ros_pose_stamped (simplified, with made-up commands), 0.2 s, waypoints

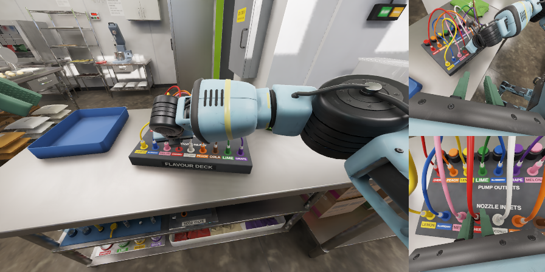R 607 100 968, 59 9 -80, 16 -99 1, 14. L 416 281 1197, 34 -62 -71, -88 -47 0, 32. Base. Head 0 37. Camera 215 0 1282, 80 0 -60, 0 -100 0
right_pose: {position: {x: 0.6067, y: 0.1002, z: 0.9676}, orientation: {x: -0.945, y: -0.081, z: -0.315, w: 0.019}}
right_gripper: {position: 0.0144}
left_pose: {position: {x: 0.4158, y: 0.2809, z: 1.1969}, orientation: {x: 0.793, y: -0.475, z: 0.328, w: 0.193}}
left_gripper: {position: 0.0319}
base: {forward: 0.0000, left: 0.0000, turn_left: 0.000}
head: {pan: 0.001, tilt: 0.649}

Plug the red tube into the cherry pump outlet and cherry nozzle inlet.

right_pose: {position: {x: 0.6056, y: 0.1007, z: 0.9617}, orientation: {x: -0.945, y: -0.081, z: -0.315, w: 0.020}}
right_gripper: {position: 0.0004}
head: {pan: -0.002, tilt: 0.649}
